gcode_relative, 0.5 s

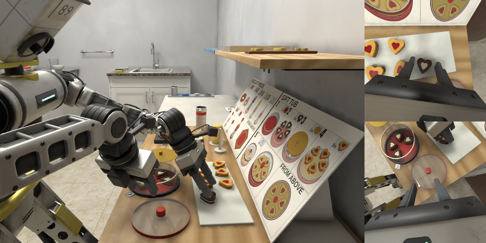R 367 -175 120, 23 45 -86, 89 -45 0, 45. L 539 -70 50, 49 -19 -85, -36 -93 0, 52. Base. Camera 424 -673 424, 6 95 -29, 100 -7 0

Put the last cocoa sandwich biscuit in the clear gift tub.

T2 G91 G1 X0.1 Y-0.2 Z-17.9 A0.1 B0.6 C-0.6 S51.6
